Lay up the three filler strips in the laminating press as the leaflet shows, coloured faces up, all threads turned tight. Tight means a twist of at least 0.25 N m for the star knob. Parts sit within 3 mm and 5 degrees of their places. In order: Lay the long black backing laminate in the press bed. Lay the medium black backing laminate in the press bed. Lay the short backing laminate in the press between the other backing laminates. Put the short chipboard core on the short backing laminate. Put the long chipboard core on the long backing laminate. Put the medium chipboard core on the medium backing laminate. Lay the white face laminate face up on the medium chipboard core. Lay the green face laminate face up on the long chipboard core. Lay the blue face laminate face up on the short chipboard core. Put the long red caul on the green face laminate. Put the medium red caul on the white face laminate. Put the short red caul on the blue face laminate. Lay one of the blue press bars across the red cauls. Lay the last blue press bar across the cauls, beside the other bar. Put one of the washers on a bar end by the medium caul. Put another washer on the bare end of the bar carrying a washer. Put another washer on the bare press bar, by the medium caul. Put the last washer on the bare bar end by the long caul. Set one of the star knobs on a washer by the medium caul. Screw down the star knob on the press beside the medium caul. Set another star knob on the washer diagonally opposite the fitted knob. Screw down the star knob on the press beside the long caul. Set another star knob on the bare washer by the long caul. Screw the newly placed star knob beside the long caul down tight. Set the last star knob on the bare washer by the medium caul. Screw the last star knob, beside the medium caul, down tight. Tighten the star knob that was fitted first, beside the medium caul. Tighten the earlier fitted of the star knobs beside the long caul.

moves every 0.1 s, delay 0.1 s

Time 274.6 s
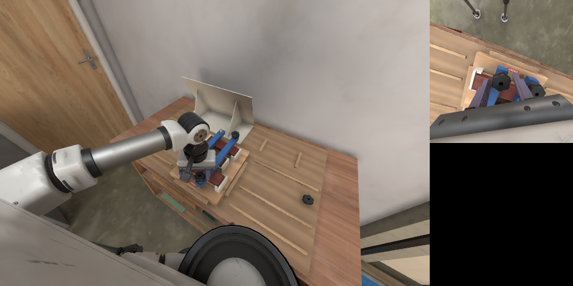C546 R485616317500600499403500478048e421547256

R500500500500445500500e500501500
R500500500501446501500e499504501
R500500500500446501500e501498500
R500500500500446500500e500501500
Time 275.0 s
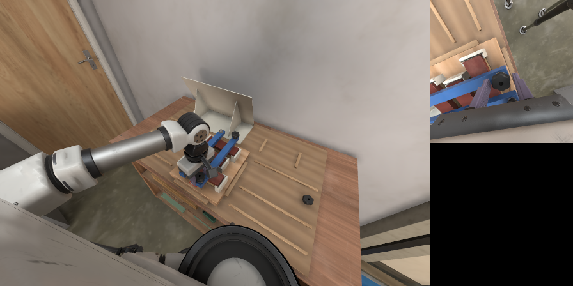C546 R485616317500600500450500413048e421548256

R500500500500446500500e500500500
R500500500500446500500
R500500500500447501500e507480497
R500500500500464501500
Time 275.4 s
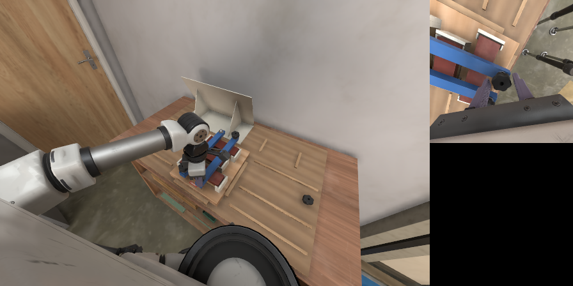C546 R485616317500600500529500404048e422544255

R500500500500485500500
R500500500
R500500500500500500480
R500500500500501500500
hold
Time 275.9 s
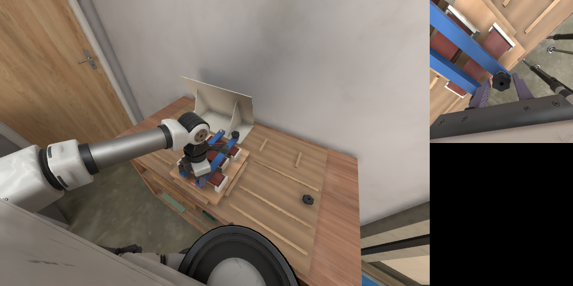C546 R485616317500600500541500409048e423542255

hold
hold
hold
R500500500500502500500
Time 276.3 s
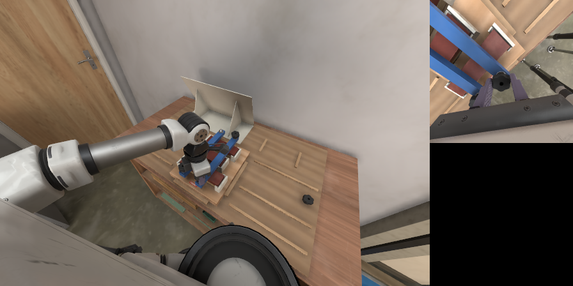C546 R485616317500600499541500409037e423542255

R500500500500518500500
R500500500500540500500
R500500500500552500500
R500500500500554499500
